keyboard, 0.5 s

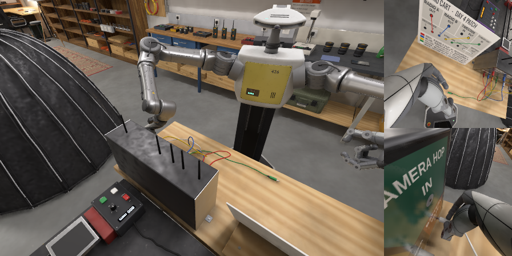R -230 668 657, -4 90 -44, -76 25 59, 0, tips 18 40 122, 19 61 123, 7 48 68, -11 47 60. L 420 392 371, -54 49 69, 13 -76 64, 13, tips 16 -30 122, 18 -72 124, 6 -46 80, -11 -43 71. Base. Camera 1576, -2 64 77, 100 3 0

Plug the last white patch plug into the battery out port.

R> a2 s3 L> x1
